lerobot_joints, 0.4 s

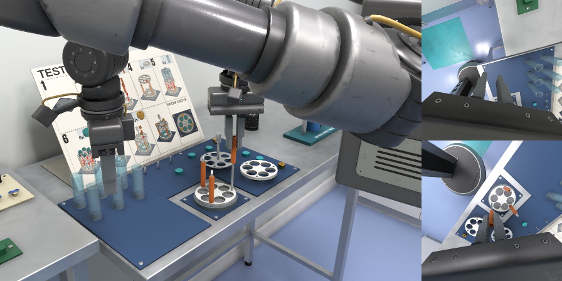R joints 111 -6 -106 110 -66 14 -106, 392 29 120, 0 0 -100, 75 67 0, 10. L joints 119 47 -119 121 -75 13 32, 451 330 146, 0 0 -100, 79 -62 0, 21. Torso joints 775. Base. Camera -13 726 492, 51 -76 -42, -83 -56 1
{"right_j1.pos": 111.1, "right_j2.pos": -5.6, "right_j3.pos": -105.7, "right_j4.pos": 110.0, "right_j5.pos": -66.0, "right_j6.pos": 13.9, "right_j7.pos": -106.2, "right_grip.pos": 9, "left_j1.pos": 119.3, "left_j2.pos": 47.2, "left_j3.pos": -118.8, "left_j4.pos": 120.9, "left_j5.pos": -74.7, "left_j6.pos": 13.4, "left_j7.pos": 32.3, "left_grip.pos": 19, "t1.pos": 775.0, "forward.pos": 0.0, "left.pos": 0.0, "turn_left.pos": 0.0}

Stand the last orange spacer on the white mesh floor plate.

{"right_j1.pos": 105.4, "right_j2.pos": -7.3, "right_j3.pos": -111.3, "right_j4.pos": 108.8, "right_j5.pos": -63.1, "right_j6.pos": 7.4, "right_j7.pos": -107.0, "right_grip.pos": 7, "left_j1.pos": 119.3, "left_j2.pos": 47.3, "left_j3.pos": -118.8, "left_j4.pos": 121.1, "left_j5.pos": -74.7, "left_j6.pos": 13.3, "left_j7.pos": 32.5, "left_grip.pos": 19, "t1.pos": 775.2, "forward.pos": 0.0, "left.pos": 0.0, "turn_left.pos": 0.0}
